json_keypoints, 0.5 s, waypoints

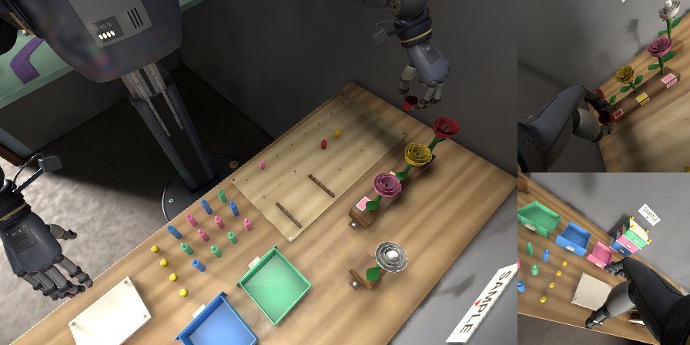R 430 -310 214, 0 0 -100, 100 0 0, 96, tips 15 -12 123, 21 106 124, 4 106 125, -13 107 122, -28 104 102. L 524 513 217, 0 -1 -100, -100 -8 0, 21, tips 15 -28 124, 24 -63 126, 6 -65 125, -10 -42 56, -22 -42 51. Base. Camera 772 -32 742, -48 21 -85, 54 84 -10
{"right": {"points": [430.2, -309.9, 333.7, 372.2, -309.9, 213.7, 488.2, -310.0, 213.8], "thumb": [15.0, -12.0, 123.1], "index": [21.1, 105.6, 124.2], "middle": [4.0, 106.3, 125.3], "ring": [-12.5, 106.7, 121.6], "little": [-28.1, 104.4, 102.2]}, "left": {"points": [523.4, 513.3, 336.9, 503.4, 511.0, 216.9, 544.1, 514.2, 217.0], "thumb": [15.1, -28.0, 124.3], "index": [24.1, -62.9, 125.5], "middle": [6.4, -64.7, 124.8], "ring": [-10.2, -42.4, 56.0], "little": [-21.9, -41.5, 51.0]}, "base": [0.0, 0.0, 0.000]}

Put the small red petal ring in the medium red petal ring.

{"right": {"points": [430.3, -309.9, 333.7, 372.3, -309.9, 213.7, 488.3, -309.9, 213.7]}, "left": {"points": [568.4, 562.9, 354.5, 556.2, 561.1, 234.5, 582.0, 563.5, 234.6], "thumb": [16.7, -39.5, 121.4], "index": [22.9, -55.8, 123.6], "middle": [6.3, -59.8, 123.1], "ring": [-10.2, -43.4, 56.0], "little": [-21.2, -40.8, 51.9]}}
